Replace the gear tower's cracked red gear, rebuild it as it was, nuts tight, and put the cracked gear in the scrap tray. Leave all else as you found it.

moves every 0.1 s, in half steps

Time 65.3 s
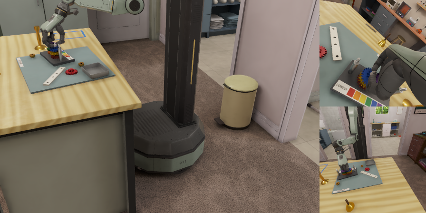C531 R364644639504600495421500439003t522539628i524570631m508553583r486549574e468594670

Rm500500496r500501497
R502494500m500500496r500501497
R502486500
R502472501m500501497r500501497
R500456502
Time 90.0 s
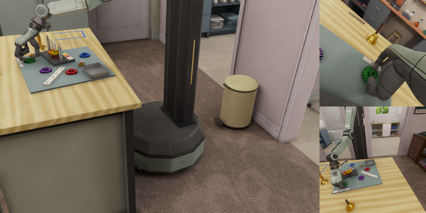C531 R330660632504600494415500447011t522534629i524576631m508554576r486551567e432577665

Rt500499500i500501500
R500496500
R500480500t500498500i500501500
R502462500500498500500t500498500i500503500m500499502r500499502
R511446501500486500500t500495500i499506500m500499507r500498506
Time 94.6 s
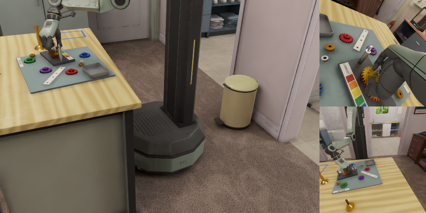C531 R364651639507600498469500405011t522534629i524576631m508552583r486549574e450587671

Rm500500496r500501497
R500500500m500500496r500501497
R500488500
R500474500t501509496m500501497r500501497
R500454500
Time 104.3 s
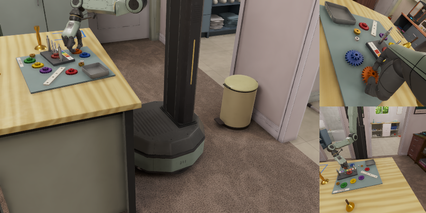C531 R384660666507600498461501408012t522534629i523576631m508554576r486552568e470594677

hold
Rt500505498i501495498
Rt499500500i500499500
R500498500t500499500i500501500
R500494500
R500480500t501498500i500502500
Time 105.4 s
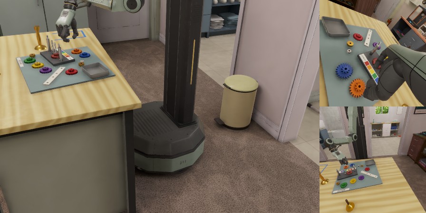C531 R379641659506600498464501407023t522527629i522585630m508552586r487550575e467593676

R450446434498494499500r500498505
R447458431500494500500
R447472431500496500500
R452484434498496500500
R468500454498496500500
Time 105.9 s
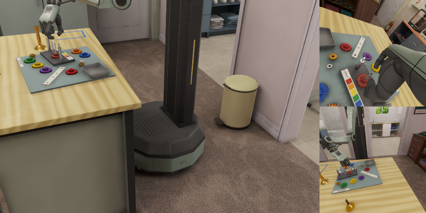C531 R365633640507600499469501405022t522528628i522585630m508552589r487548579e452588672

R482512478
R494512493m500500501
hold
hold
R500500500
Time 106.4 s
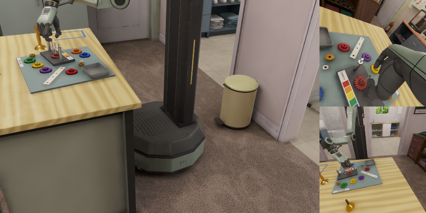C531 R364635639507600498469500405022t522528628i522585630m508552590r487548579e450587671

R500502500
R500516500
R500532500
R500548500
R500562500
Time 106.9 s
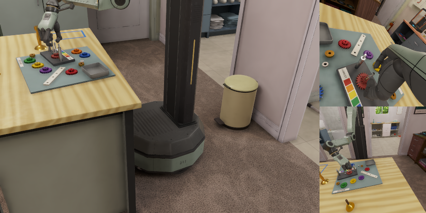C531 R364643639507600498469500405022t522528628i522585630m508552590r487548579e450587671

R500568500500500502500
R500562500
R500544500
R500526500
R502512500
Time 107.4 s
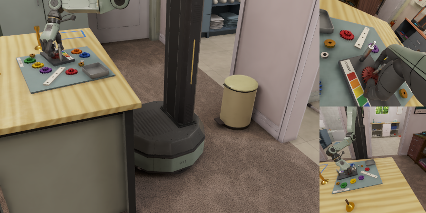C531 R364656639507600498469500405022t522528628i522585630m508552590r487548579e450587671

R500504500
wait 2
Rt500501500i500498500
Rt500505500i501495500
hold
Ri501495500
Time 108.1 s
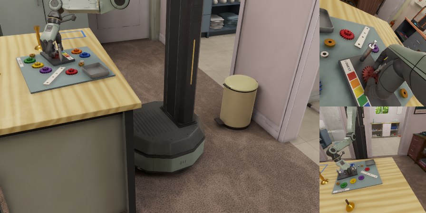C531 R364656639506600498469500405016t522532628i523581630m508552590r487548579e450587671

Ri501495500
Rt500501500i500495500
Rt500502500i500495500
Rt500503500i500495500
Ri500501500
Rt500502499i501497498m500500499
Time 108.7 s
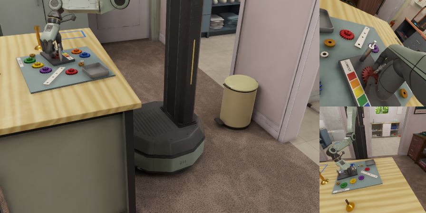C531 R364656639506600498469500405011t522534629i523576631m508552590r487548579e450587671

Rt500505498i501494497m500500496r500500497
Rt501507497i502490496r500500496
Rm500500496
Rt501509497i502490496m500500496r500500497
Rm500500496r500500497
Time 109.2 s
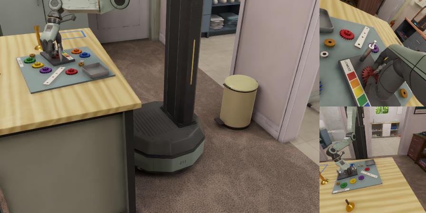C531 R364656639506600498469500405011t523534629i524576631m508552584r487548575e450587671

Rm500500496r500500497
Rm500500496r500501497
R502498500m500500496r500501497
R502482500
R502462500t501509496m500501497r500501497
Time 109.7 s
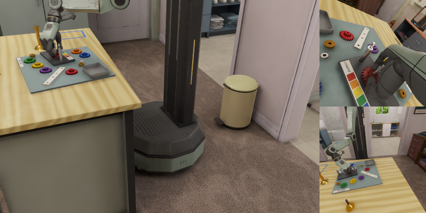C531 R364653638506600498469500405011t522534629i524576631m508552578r487549570e450587671

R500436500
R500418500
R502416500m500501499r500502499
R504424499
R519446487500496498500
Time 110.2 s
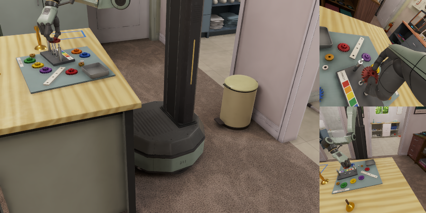C531 R365633638506600498470500405011t522534629i524576631m508554576r486552568e451588671

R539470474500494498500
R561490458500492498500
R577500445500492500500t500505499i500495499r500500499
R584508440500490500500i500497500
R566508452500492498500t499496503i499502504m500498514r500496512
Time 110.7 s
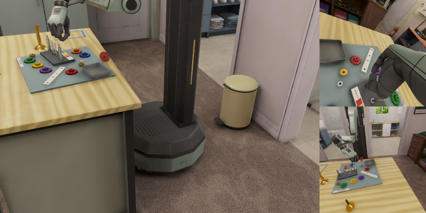C531 R382631626506600499477501403000t523544626i525565627m508554576r486552567e463592668

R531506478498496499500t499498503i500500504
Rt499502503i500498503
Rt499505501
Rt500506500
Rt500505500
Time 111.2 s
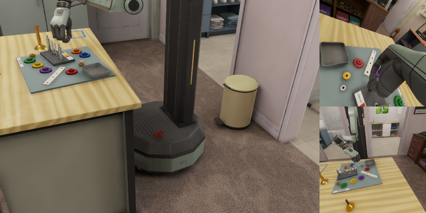C531 R385632624507600498478500402000t522547629i525563631m508552590r486548580e466593668

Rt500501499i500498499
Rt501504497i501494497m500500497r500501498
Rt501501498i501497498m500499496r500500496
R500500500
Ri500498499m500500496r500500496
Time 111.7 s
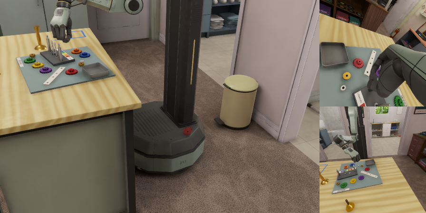C531 R385632624507600498478500402000t522547628i526562630m508551586r486548576e466593668

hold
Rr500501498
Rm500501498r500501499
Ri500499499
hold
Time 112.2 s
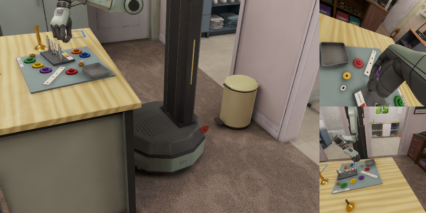C531 R386632624507600498478500402000t522547628i525562630m508553582r486549573e466593668

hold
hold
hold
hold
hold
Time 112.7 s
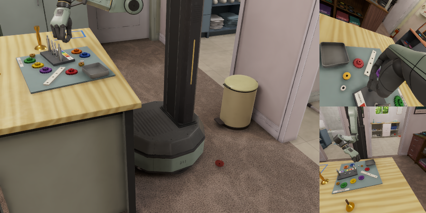C531 R386632623507600498478500402000t522547628i525562630m508553582r486549573e466593668

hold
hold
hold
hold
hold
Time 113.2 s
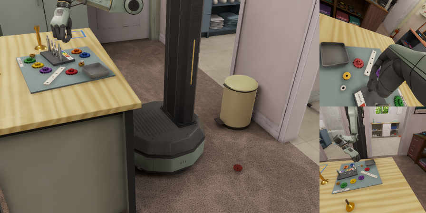C531 R386632624507600498478500402000t522547628i525562630m508553582r486549573e466593668

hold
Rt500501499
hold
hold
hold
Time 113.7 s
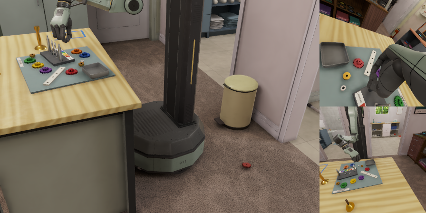C531 R386632623507600498478500402000t522546628i525562630m508553582r486549573e466593668

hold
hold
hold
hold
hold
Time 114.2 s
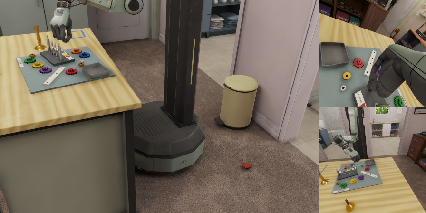C531 R386632623507600498478500402000t522546628i525562630m508553582r486549573e466593668

R501496479502494500500t501500500i500501500m500500501
R501492456504490501500t500493502i499509501m500500503r500499502
R502486435506484500500t500484502i498519501m500498505r500499505
R506482418508480500500t499481501i497522500m500498505r500499506
R511480406508478500500t500486500m499500505
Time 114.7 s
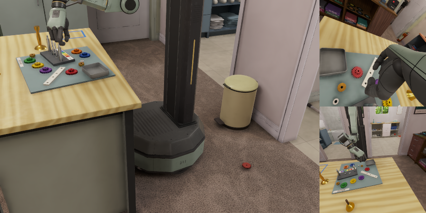C531 R387628608506600505492506400017t522530629i523582631m508551587r486548579e461591662

R516478401507478502500t500494499
R524474401507478502500i500501500
R529474402507478502500
R533474403507478502500
R538472406505480503500
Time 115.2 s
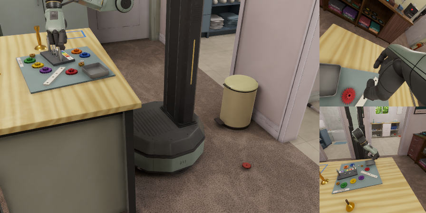C531 R394621580502599514513514402022t522527629i522585631m507552590r486548579e453586648

R543472409505480503500
R548472412505480503500
R550470413505482503500
R555470416505482503500
R560470419505482503500
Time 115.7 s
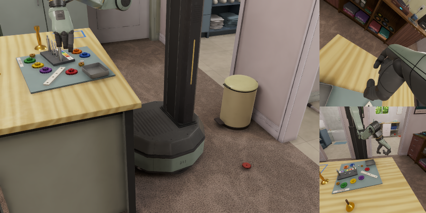C531 R408614556496598520530520407022t522527629i522585631m507552590r486548579e452580632

R563470422503482503500
R566468426503484503500
R569468429503484503500
R574468432503484505500
R575468436503484505500
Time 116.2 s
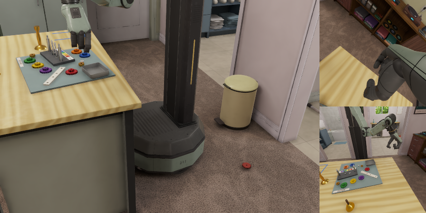C531 R427605536488597523544526414022t522527629i522585631m507552590r486548579e457573617

R577466437503484503500
R580466441503484503500
R583468446503484503500
R586466449501484504500
R587466453501486504500
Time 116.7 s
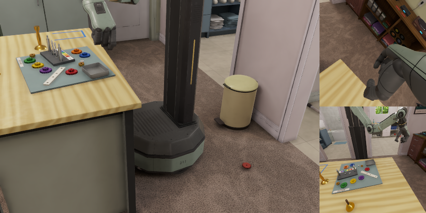C531 R450595521480595523555530422022t522527629i522585631m507552590r486548579e466566604

R590466457501486504500
R591464460501486506500
R593464466501486506500
R594464470501486504500
R592466473501486504500
